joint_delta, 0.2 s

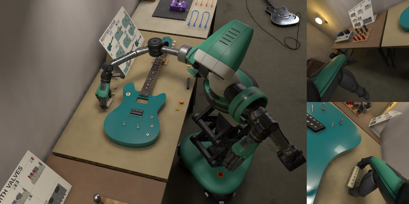R joints 96 64 -82 71 110 -60 -43, 630 -384 18, -1 -1 -100, 73 68 -1, 65, tips 15 2 124, 23 82 125, 6 82 125, -10 40 62, -21 40 56. L joints 0 70 73 127 92 -113 20, 337 415 259, 0 0 -100, -100 0 0, 96, tips 15 12 123, 21 -106 124, 4 -106 125, -13 -107 122, -28 -104 102. Torso joints 142. Base. Camera 963 885 1400, -31 -60 -74, -88 48 -3

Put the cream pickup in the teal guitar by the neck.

R500500500500500500500485t500518500i499490500m500490499r500500497l501501498 B500500500
